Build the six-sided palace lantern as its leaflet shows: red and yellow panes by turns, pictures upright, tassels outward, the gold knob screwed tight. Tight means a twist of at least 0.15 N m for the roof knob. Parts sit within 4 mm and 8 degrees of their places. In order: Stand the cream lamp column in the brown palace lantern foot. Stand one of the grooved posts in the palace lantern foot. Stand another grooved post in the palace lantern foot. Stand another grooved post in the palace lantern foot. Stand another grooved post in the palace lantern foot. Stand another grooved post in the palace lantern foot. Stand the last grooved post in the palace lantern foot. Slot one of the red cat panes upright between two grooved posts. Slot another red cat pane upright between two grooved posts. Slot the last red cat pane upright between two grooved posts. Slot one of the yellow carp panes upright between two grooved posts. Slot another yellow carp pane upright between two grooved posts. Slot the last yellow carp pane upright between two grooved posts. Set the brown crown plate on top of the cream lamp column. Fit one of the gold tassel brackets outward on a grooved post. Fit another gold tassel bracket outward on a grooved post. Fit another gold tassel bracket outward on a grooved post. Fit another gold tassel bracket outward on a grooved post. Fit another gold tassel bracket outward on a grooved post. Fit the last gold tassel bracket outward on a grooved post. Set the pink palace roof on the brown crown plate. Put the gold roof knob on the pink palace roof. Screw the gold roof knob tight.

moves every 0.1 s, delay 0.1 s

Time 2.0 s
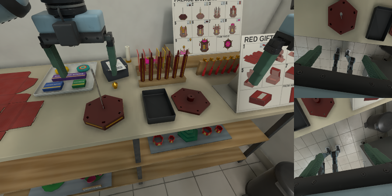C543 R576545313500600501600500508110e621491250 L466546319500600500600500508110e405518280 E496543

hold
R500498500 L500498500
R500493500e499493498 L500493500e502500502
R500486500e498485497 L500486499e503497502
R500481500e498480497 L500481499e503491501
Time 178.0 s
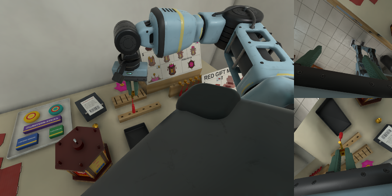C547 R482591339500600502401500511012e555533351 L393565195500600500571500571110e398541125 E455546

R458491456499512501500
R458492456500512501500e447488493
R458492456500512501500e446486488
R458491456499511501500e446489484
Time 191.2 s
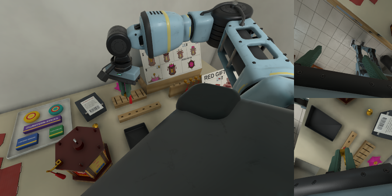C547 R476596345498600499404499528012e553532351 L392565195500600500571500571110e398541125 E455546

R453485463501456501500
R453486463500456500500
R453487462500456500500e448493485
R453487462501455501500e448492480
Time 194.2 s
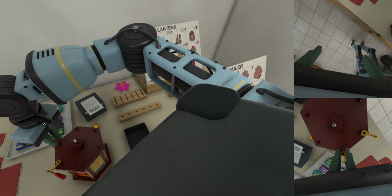C547 R424607300498600500491500400012e495540331 L393565195500600500571500571110e398541125 E455546

R500506500
R500505500
R500506500
R500506500
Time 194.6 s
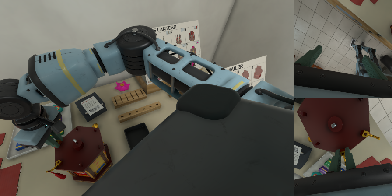C547 R424609300498600500491500400012e495542331 L393565195500600500571500571110e398541125 E455546

R500506500
R500505500
R500505500
R500500500
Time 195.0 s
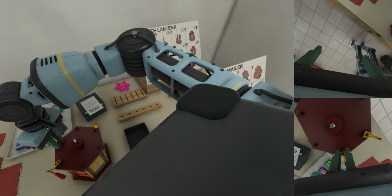C547 R424611301498600500491500400012e495543331 L393565195500600500571500571110e398541125 E455546

hold
hold
hold
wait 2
R500500500500500500515
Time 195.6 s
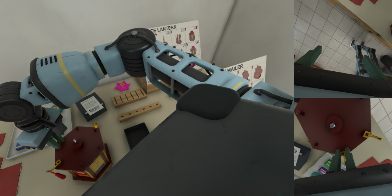C547 R424611301498600500491500400012e495543331 L393565195500600500571500571110e398541125 E455546

hold
hold
hold
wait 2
R500493500
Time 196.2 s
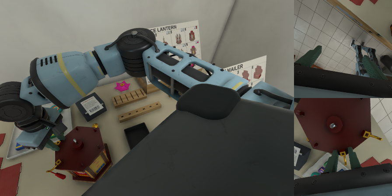C547 R424611301498600500491500400027e495543331 L393565195500600500571500571110e398541125 E455546

R501487501
R504483503500503500500
R509484507500508500500
R519491515500517500500
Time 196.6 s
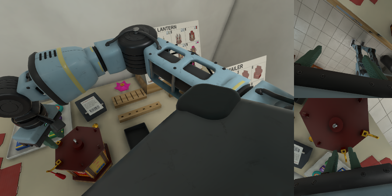C547 R425606301498600500490500401027e496541332 L393565195500600500571500571110e398541125 E455546

R530501524499526499500e529496521
R539506532499534499500e538496525
R544506536500539499500
R547506537500542499500
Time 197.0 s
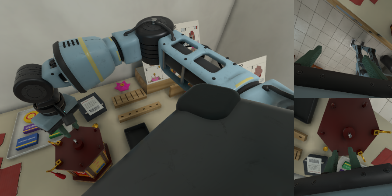C547 R437605311499600500454499411027e508538340 L393565195500600500571500571110e398541125 E455546

R548506537500543500500
R548507538499542499500e553500516
R548507538499542499500e553500512
R547506538500542499500e553502508
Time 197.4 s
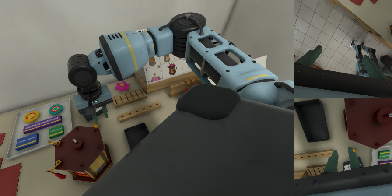C547 R458608328499600499410499457027e531539349 L393565195500600500571500571110e398541125 E455546

R547508537500542499500e552504504
R547506538499542500500e552503500
R548507538499542500500
R547507538500542499500
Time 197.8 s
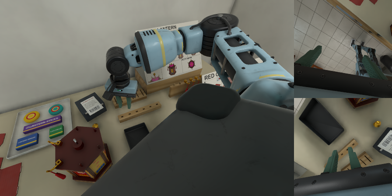C547 R482612347498600499404499528027e561541351 L393565195500600500571500571110e398541125 E455546

R547507538500542499500
R547506538500542500500
R547506538500542500500
R547507538499542500500e532502488
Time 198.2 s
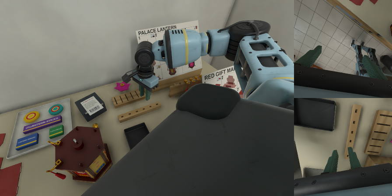C547 R500614362498600499435499576027e576543348 L393565195500600500571500571110e398541125 E455546

R546507538499542500500e528501488
R546506538500542500500e524503489
R547507538500542500500e520503490
R547507539500542500500
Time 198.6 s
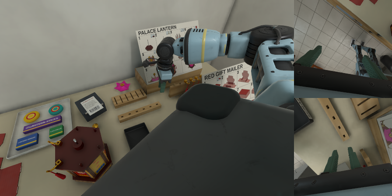C547 R521617379497600499494501600027e589544343 L393565195500600500571500571110e398541125 E455546

R547506539501542500500
R547507538500542499500
R546506538500541499500
R541506534501537500500
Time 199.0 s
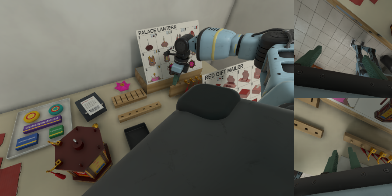C547 R542620396497600501556501583027e594546340 L393565195500600500571500571110e398541125 E455546

R535505529501531500500
R525503521501522500500
R516502513501514499500
R508501506500507499500
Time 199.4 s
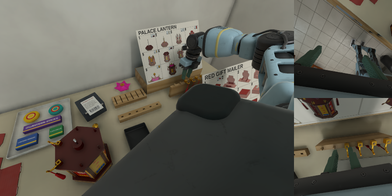C547 R558622409497600503588501548027e593547340 L393565195500600500571500571110e398541125 E455546

hold
hold
R499504500501500500500
R499509499
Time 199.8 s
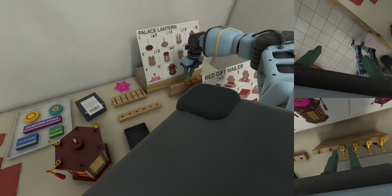C547 R560622410498600503591501542027e592547341 L393565195500600500571500571110e398541125 E455546

R499514498
R499517499501501500500
R500515500
R500510500
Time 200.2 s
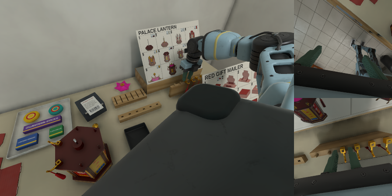C547 R560628410498600504591500541027e591548341 L393565195500600500571500571110e398541125 E455546

R500505500
hold
hold
R500500500500500500496
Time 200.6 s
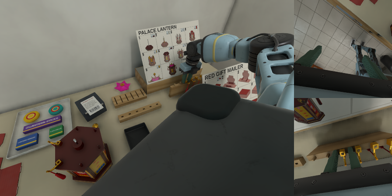C547 R560631410498600504591500541027e591549342 L393565195500600500571500571110e398541125 E455546

hold
R500500500500500500496
hold
R500500500500500500496
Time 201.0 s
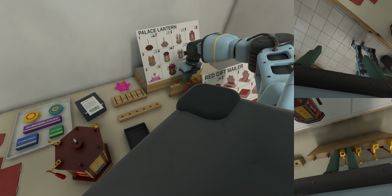C547 R560631410498600504591500541020e591549342 L393565195500600500571500571110e398541125 E455546

hold
R500500500500500500496
hold
R500500500500500499497
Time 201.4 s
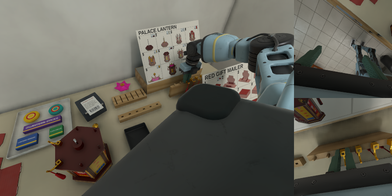C547 R560631410498600504591500541013e591549342 L393565195500600500571500571110e398541125 E455546

hold
R500500500500500500497
R500500500500500500497
R501500500500500500497
R501500500500500500497
R500500500500500500497
R500499500500500500497
R500493500500500500497e502495498
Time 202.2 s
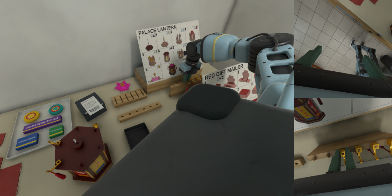C547 R560631410499600504591499541013e591549342 L393565195500600500571500571110e398541125 E455546

R500485499500500500497e504493498
R499476497500500500497
R496470494500500500497
R487469485500500500497
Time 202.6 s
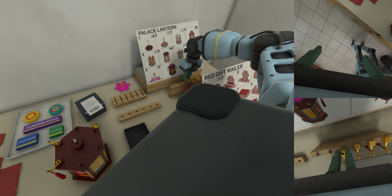C547 R559625409499600504591499541013e592547341 L393565195500600500571500571110e398541125 E455546

R477474474499500500497
R468482464499500500497
R462490456499499500497
R459494453499499500505
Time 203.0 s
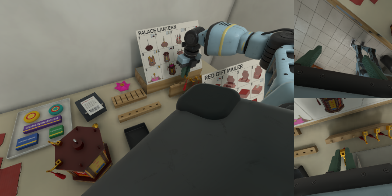C547 R550613399498600504591500541013e598545337 L393565195500600500571500571110e398541125 E455546

R459495452499500500500
R458495452
R458495452
R459496452e484494511
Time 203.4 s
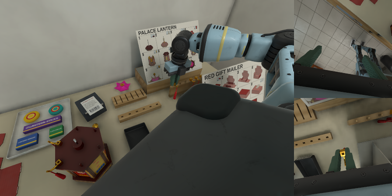C547 R532610378499600504591500542012e598545337 L393565195500600500571500571110e398541125 E455546

R459495452
R458494453499500500500
R459495452
R459495453499499500500
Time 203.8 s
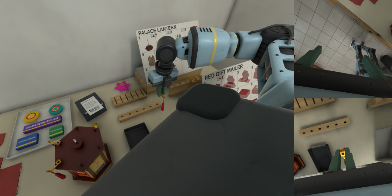C547 R514608357499600504591500542012e590543342 L393565195500600500571500571110e398541125 E455546

R459495453e456491516
R459494453499500500500e451489515
R459494453499500500500e448490513
R460495453e443493509
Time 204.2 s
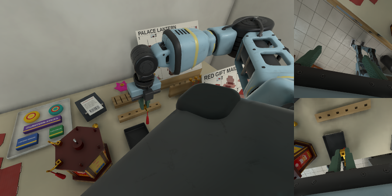C547 R495606336499600503591500542012e570540349 L393565195500600500571500571110e398541125 E455546

R459493453e440493504
R459494453e438493499
R459495453e438494494
R459495453e438495489
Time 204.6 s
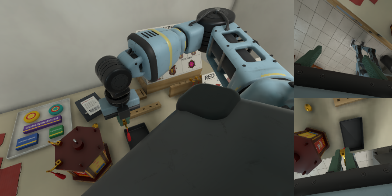C547 R477603315499600502591500542012e544536351 L393565195500600500571500571110e398541125 E455546

R459494454499499500500e440495484
R460495455e443498480
R463495459499500501500e450497477
R471500467
